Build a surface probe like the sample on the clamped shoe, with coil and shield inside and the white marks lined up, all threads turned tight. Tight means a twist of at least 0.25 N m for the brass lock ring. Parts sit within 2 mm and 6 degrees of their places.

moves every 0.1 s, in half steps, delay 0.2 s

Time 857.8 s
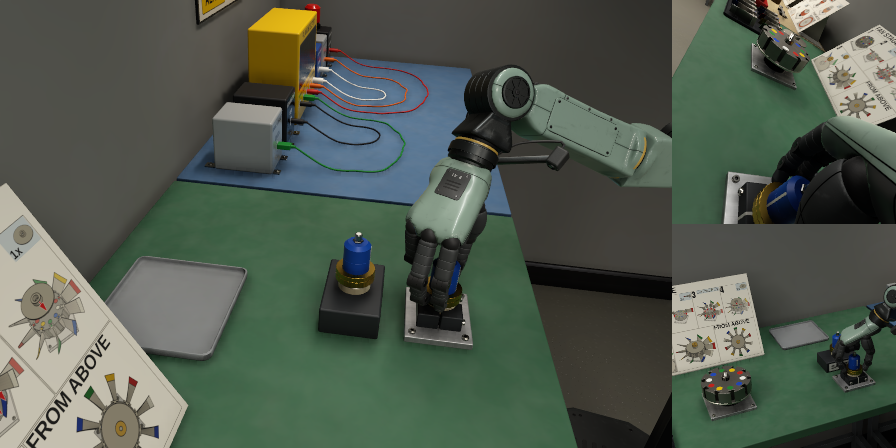C531 R537613405500600500433500425044t516524648i532586649m508587650r487550569e635579447

R498500502500552502500t509526495i497488498r499502499
R500498502500550502500
R500498502500532502500t512526494
R500500500500512500500t514526494
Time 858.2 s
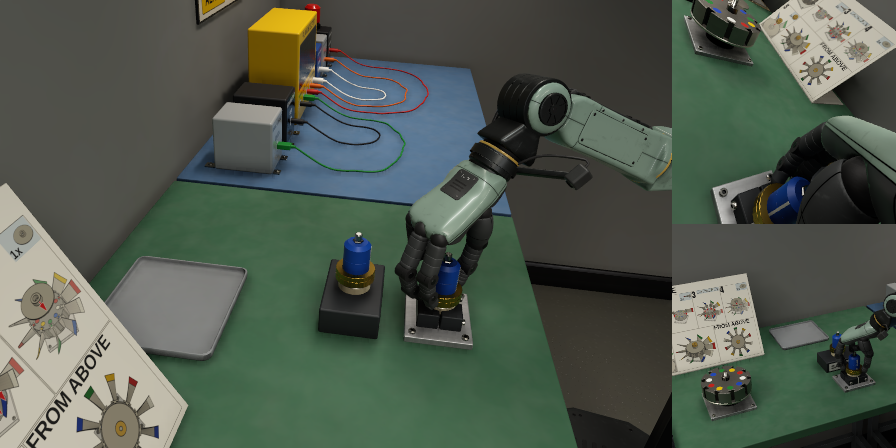C531 R537613405500600500410500455044t513524648i532586650m508587649r486552567e641579448

hold
Rt515526494i497487497m499488497
R500500498500506500500
R500500498500520500500t517526494
R502500496502534498500
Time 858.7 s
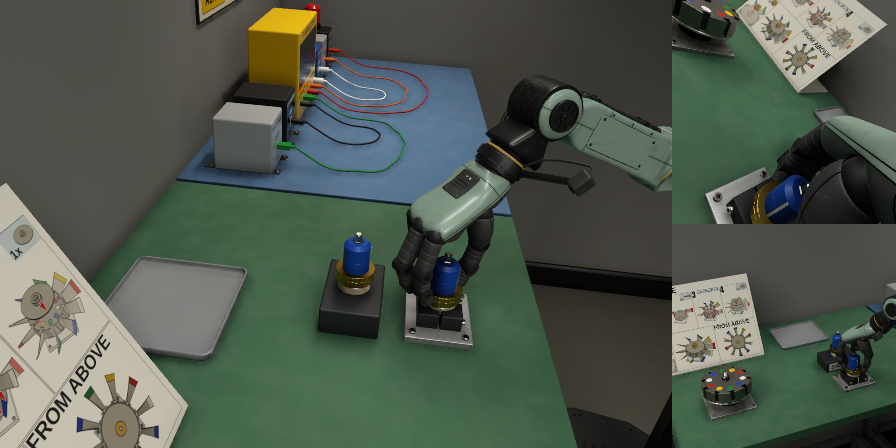C531 R537613406500600500409500460043t513524648i532586650m508586649r486552567e641579448

R502500496500540498500
R502500498500538500500
R500500500500524500500
Rt505525494i497488497
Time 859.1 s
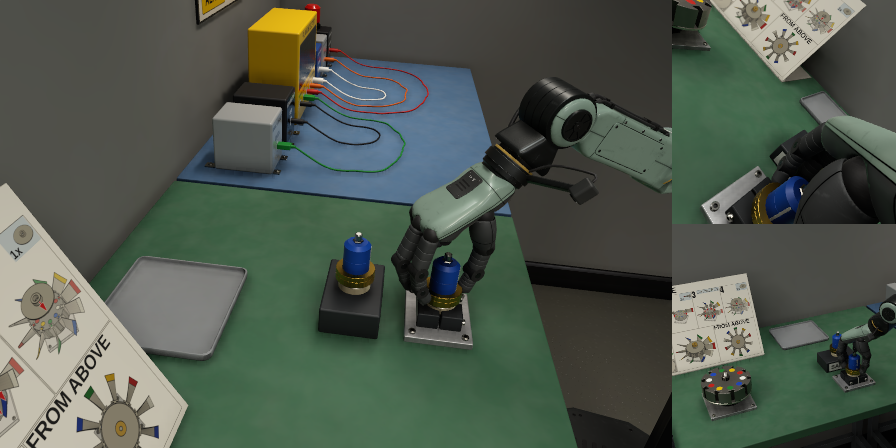C531 R537613405500600499402500481044t521523649i532586650m508587650r486552567e642579449

hold
R500500504502504500500t502525494
hold
hold
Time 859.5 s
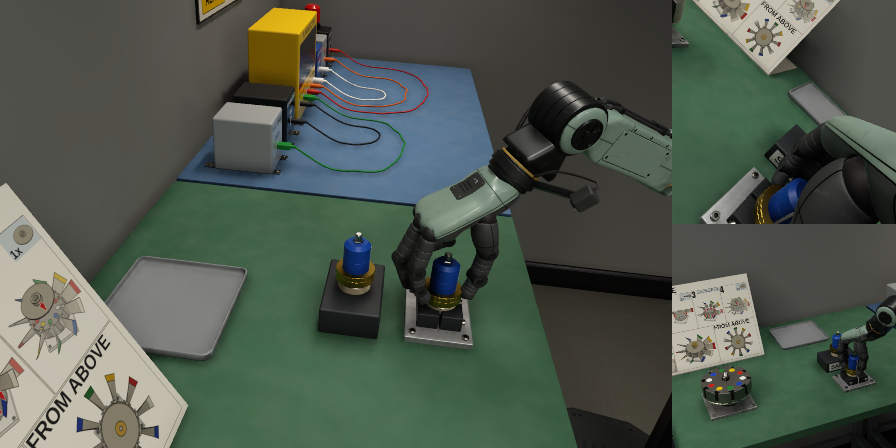C531 R537613405500600500401500488043t525524649i531585650m508587650r486552567e641579449

R500500502500500500500
Rt502525494m500486495
hold
hold
